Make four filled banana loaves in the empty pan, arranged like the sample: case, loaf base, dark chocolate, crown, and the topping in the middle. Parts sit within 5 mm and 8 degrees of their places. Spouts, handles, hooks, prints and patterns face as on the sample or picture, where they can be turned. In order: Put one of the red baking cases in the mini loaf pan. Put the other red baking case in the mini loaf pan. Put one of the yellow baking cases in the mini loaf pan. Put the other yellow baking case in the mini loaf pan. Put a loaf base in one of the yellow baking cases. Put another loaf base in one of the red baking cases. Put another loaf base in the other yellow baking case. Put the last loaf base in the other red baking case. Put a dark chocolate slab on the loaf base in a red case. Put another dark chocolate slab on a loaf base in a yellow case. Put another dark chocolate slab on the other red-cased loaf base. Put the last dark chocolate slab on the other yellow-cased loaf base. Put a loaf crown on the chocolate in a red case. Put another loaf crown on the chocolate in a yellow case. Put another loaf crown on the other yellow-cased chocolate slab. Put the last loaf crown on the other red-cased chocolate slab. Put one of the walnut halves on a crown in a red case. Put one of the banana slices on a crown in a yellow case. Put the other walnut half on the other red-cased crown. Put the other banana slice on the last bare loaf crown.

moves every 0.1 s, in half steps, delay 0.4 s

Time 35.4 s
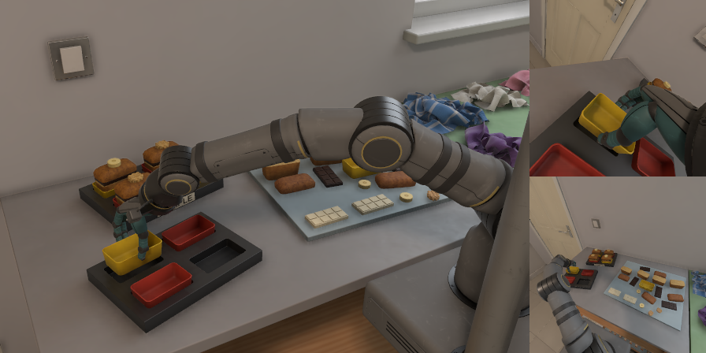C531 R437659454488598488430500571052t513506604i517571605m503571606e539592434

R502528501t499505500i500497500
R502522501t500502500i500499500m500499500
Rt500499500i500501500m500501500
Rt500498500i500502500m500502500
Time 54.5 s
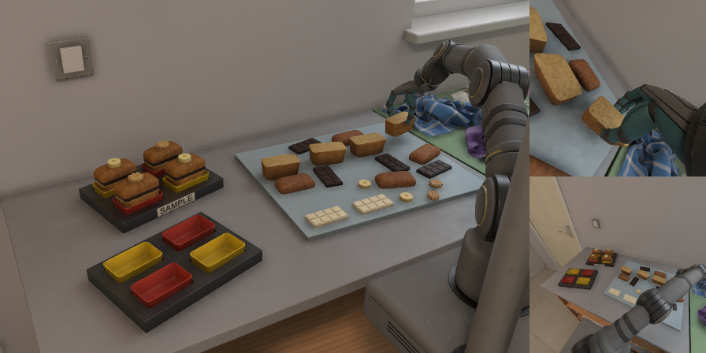C531 R587654589500600500435500576038t513514605i518564605m503564605e604597493

R406496390
R404500389497496501500t500507499i500495500m500497500
R406500390
R405500392
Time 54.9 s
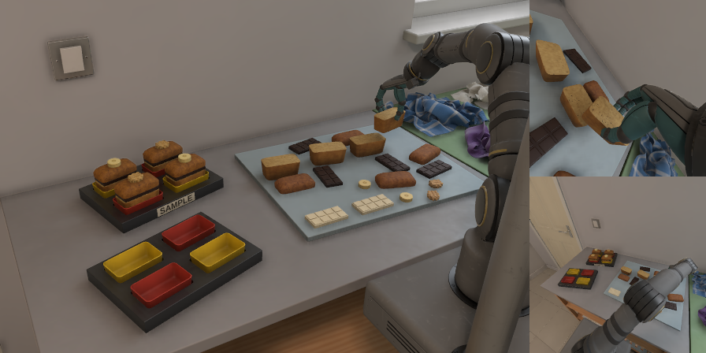C531 R573648573500600501435499576035t513515605i518562605m503563605e600577479

R406500393498498499500t500508499i500495499m500496499
R406500393
R406500393500496500500
R406498393
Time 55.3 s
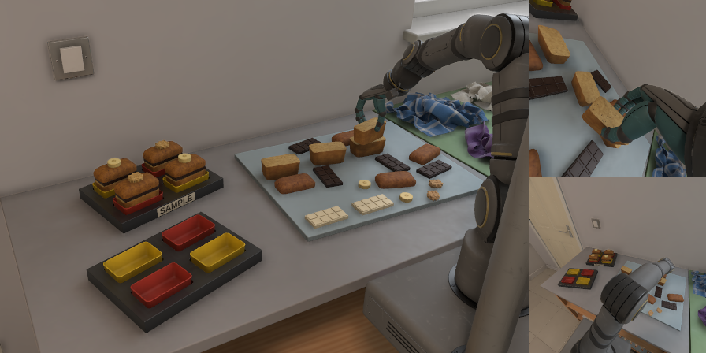C531 R557647555500600501434499575033t513516604i518562605m503562605e595568467

R406498393
R406498393
R406498393498498499500
R406498393497496501500
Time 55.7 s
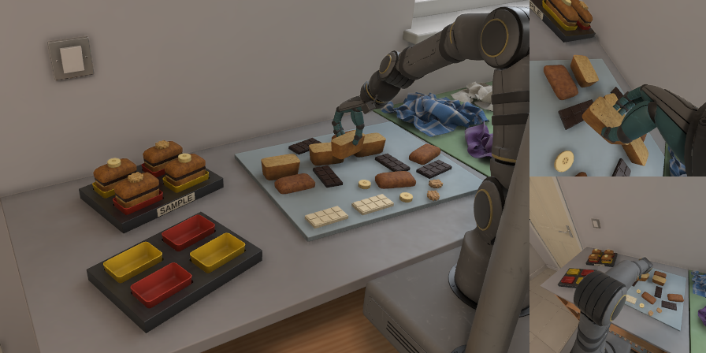C531 R544648540500600500433500574032t513516604i518561605m503561605e592564459

R406500393
R405498392499498502500
R405500392499498502500
R405498392
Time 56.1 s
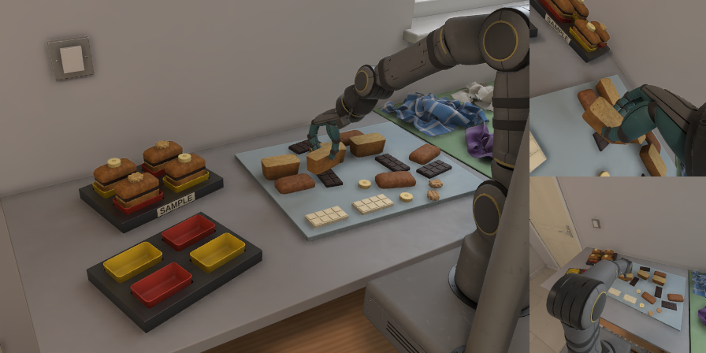C531 R526647520500600501432500573032t513517604i518561605m503561605e588561448

R406498393500498500500
R406498393
R406500393500498500500
R406500394
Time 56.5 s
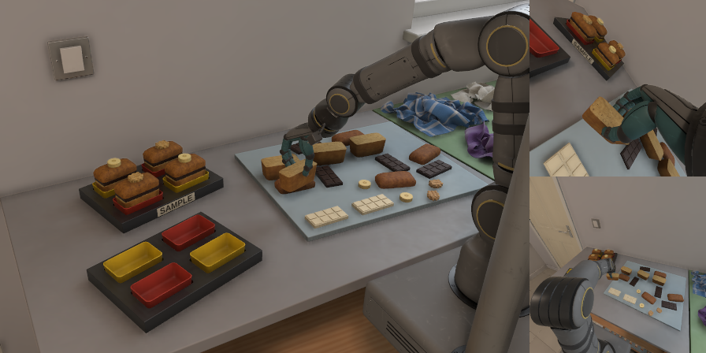C531 R511647502500600500431500572032t513517604i518561605m503561605e585561444

R409504396
R411506397
R419512407499498502500
R432518421
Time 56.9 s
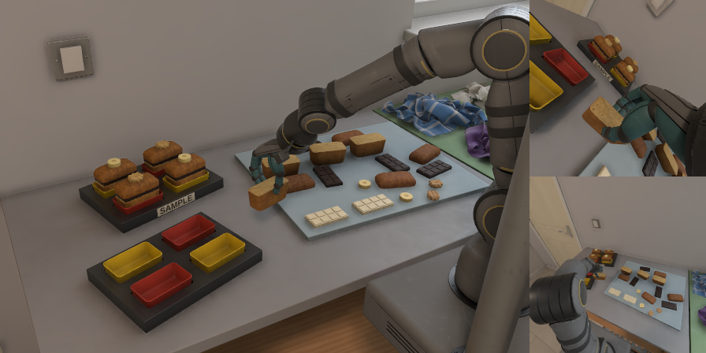C531 R495647484501600500430500571032t513517604i518561605m503561605e579562443

R450524442
R468528464
R483526481
hold
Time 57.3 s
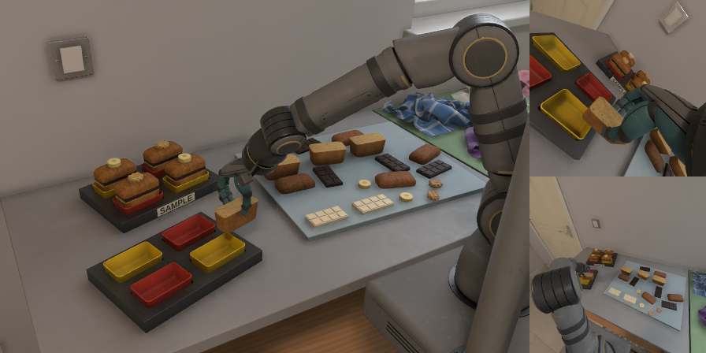C531 R481649468501600500429500571032t513517605i518561605m503561605e569566443

hold
hold
hold
hold
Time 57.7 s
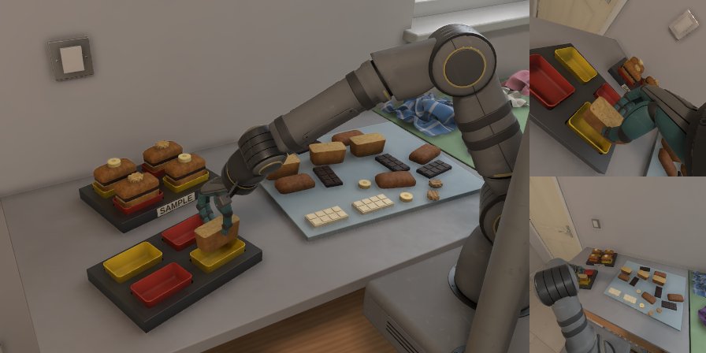C531 R475653461500600500429500571032t513517605i518561605m503561605e564568443

hold
R503498502
R504498505
hold
R503498504
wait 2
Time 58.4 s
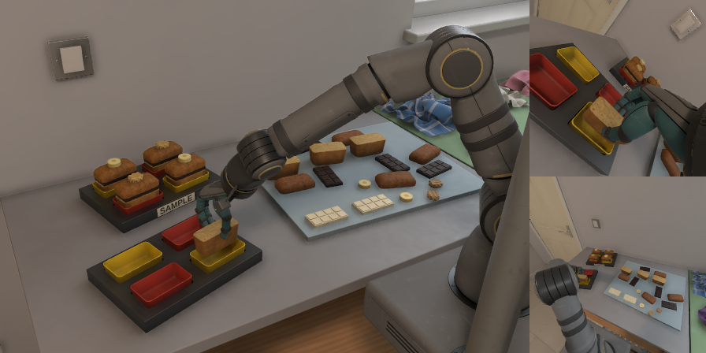C531 R475654461500600500429500570032t513517605i518561605m503561605e564568443

R502510501
R502522501
R502534501
R502538501
R502536501500498500500
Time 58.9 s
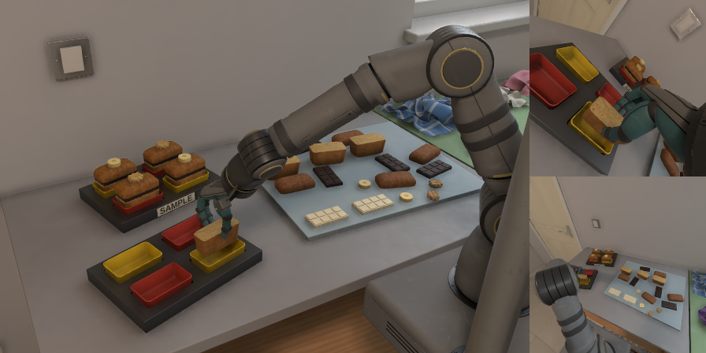C531 R475654461500600500429500571032t513517605i518561605m503561605e564568443

R502534501t501506499i499497500m500498500
R501524503t500502500i500499500m500499500
Rt500499500i500501500m500501500
Rt500498500m500501500
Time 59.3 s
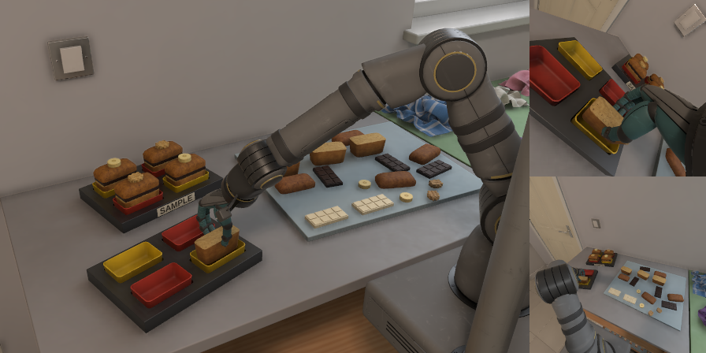C531 R475659461500600500429500570032t513517605i518561605m503561605e562569443

Rt500498500i500502500m500502500
Rt500498500i500503500m500503500
Rt500495500i500506500m500506500
Rt500491500i500509500m500509500
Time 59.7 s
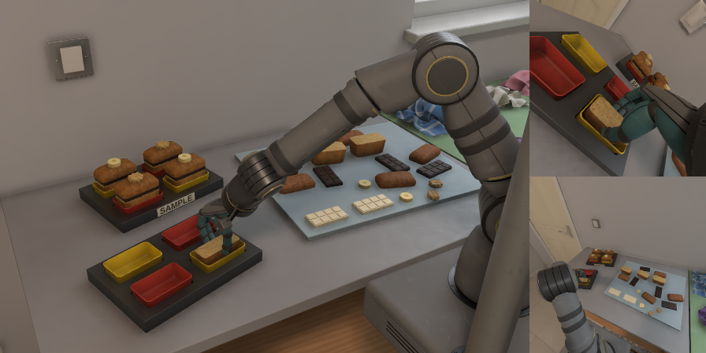C531 R475663461500600500429500570034t513515605i518562605m503562605e560571443

Rt500493500
hold
Ri500502500
hold
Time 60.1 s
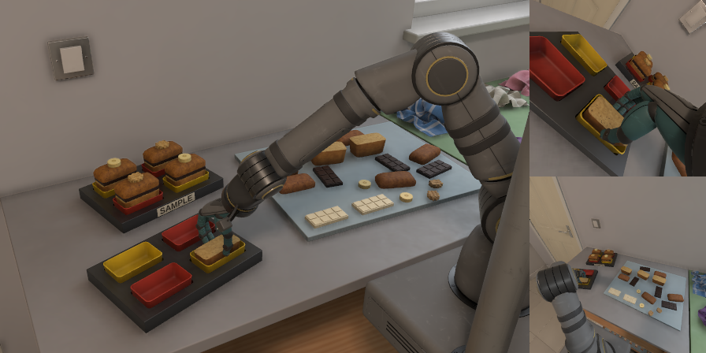C531 R475663461500600500429500570044t513511605i518567605m503568605e560571443

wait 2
R502484501
R504468505t500499500i500501500m500502500
R515452518500502500500
R528446536500504500500
R550450562500506500500i500501500
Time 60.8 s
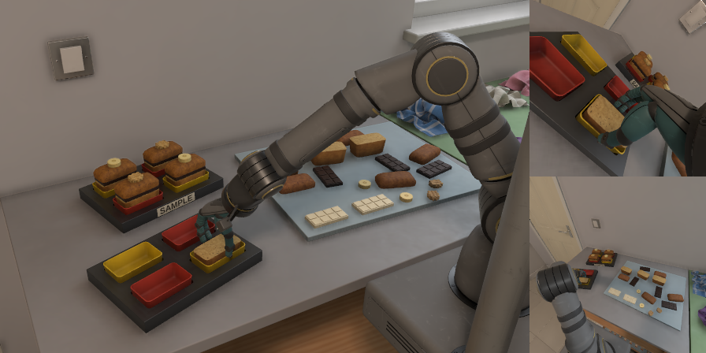C531 R475663461500600500429500570054t513506605i518572605m503572605e560571443

R567460585500508500500
R580472602500510500500
R587482611500510500500
R591490613500512500500
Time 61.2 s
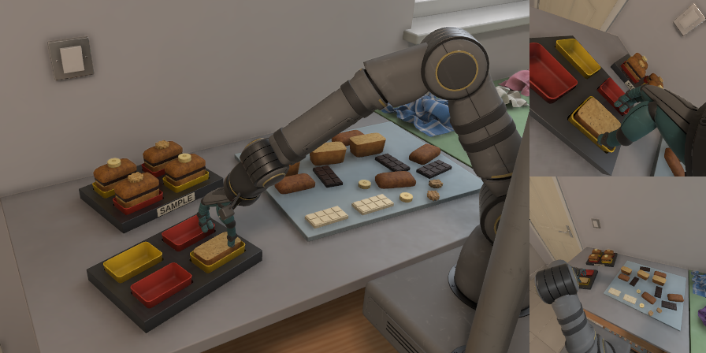C531 R478656465500600500429500571056t513505605i518573605m503574605e566567443

R592496614500512500500
R591498615500514500500
R591500615500514500500
R590498614500514500500
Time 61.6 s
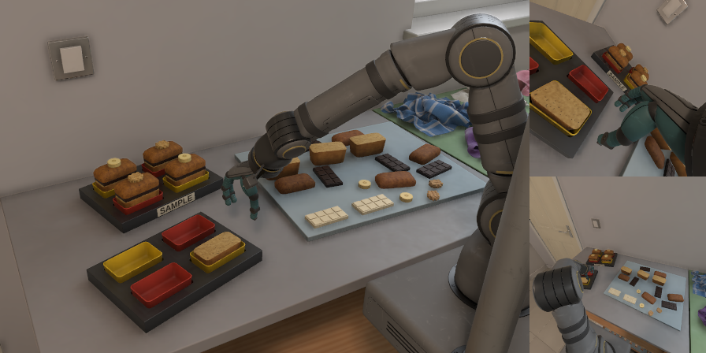C531 R489652478500600500433500574056t513505605i518574605m503574605e573564444

R591500615500514500500
R591500615500516500500
R591498615500516500500
R591498615501516498500
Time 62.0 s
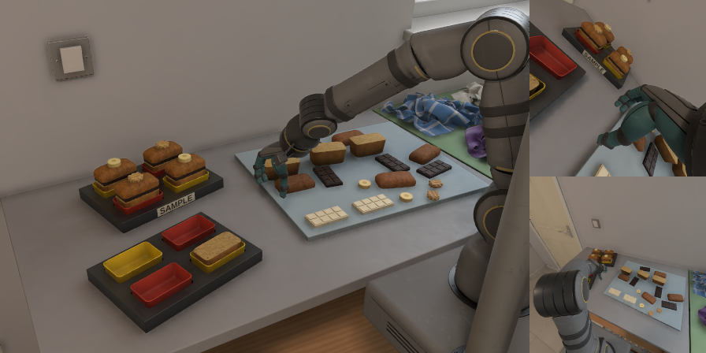C531 R503651497500600500438500579056t513505605i518574605m503574605e580562446

R590498614501514498500
R591500615501514498500
R592500614500514500500
R592500614500514500500
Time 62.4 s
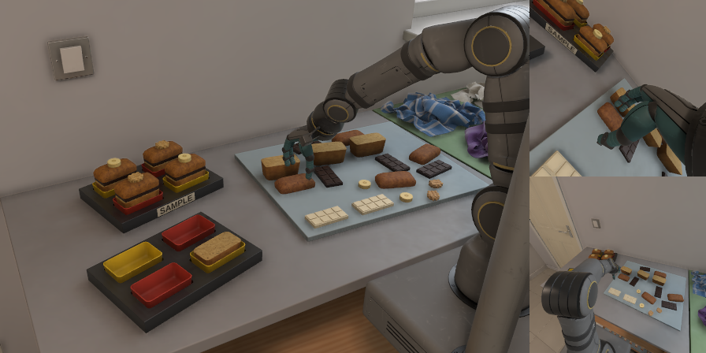C531 R520651518500600500446500584056t513505605i518574605m503574605e583563451

R592498614502514501500
R591500615502512501500
R591500613500512500500
R589504612500510500500
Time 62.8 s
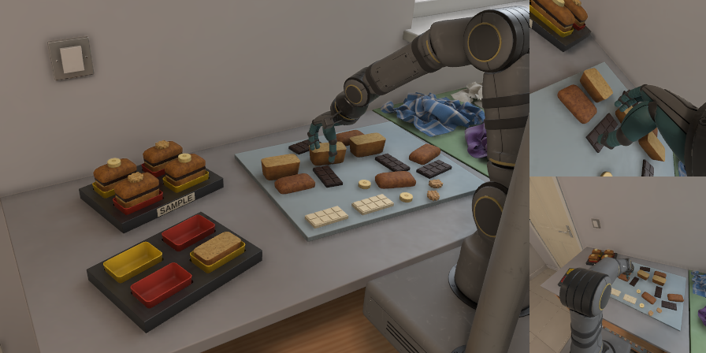C531 R534651536500600500453500588056t513505605i518574605m503574605e586565459

R584506604500508500500
R575510592502506501500
R562514578502506501500
R545520555
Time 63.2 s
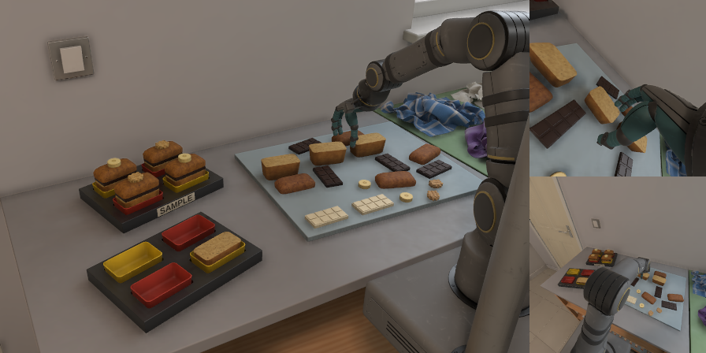C531 R547651552500600500458500591056t513505605i518574605m503574605e590568467

R528522536
R514516517
R505508507501500498500
hold
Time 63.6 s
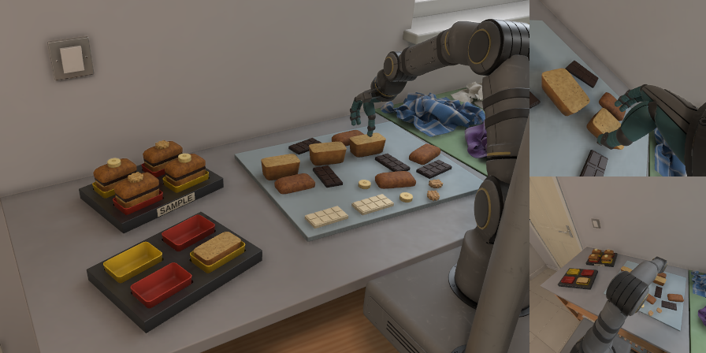C531 R561653570499600500463500593056t513505605i518574605m503574605e595576478

hold
R500500500
hold
hold
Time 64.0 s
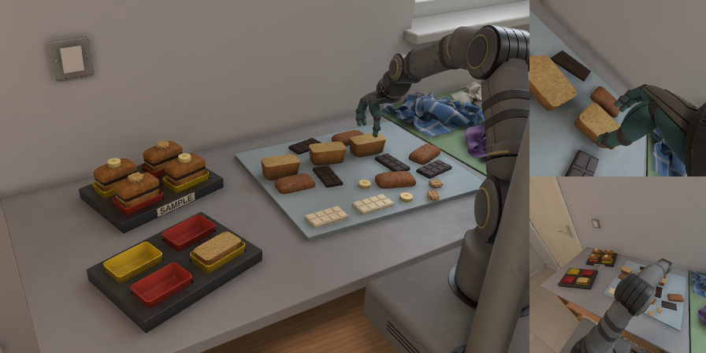C531 R563656573500600500463500593056t513505605i518574605m503574605e596578480

hold
R499500497
hold
hold
R498500499
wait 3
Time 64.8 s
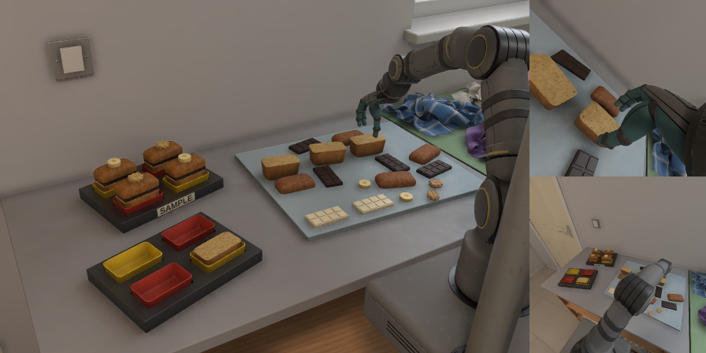C531 R563656572500600500463500593056t513505605i518574605m503574605e595578480

R500514500
R502528501
R502540501
R500540500t500502500i500498500m500497500
R500530500t500504500i500495500m500495500
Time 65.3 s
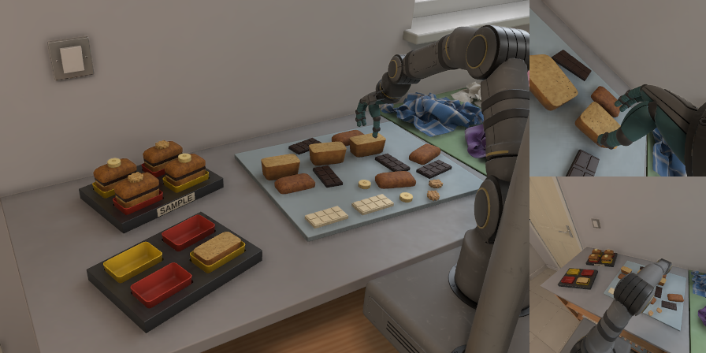C531 R563656572500600500463500593056t513505605i518574605m503574605e595578480

R500518500
Rt500504500i500495500m500495500
Rt500504500i500495500m500495500
Rt500504500i500495500m500495500
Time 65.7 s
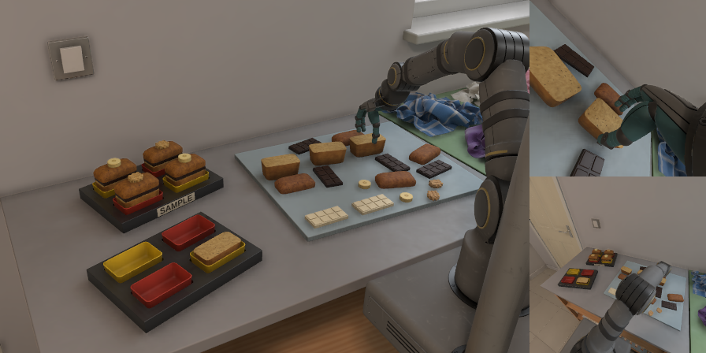C531 R563661572500600500463500593056t513505605i518573605m503574605e595580482

Rt499504500i500495500m500495500
Rt500502500i500499500m500499500
Rt500507499i500497499m500499499
Rt501508499
